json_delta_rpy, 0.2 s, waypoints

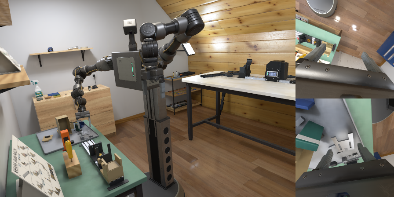R 386 -324 906, 18 39 -90, -91 41 0, 77. L 352 513 1282, 0 0 -100, 0 100 0, 110. Base. Camera 990 1221 1527, -62 -74 -27, -74 66 -9

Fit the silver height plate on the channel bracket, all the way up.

{"right": {"position": {"x": 2.2, "y": 1.2, "z": -34.2}, "rotation": {"roll": -0.5, "pitch": 0.1, "yaw": 0.1}}, "left": {"position": {"x": 0.5, "y": 0.0, "z": -0.1}}}
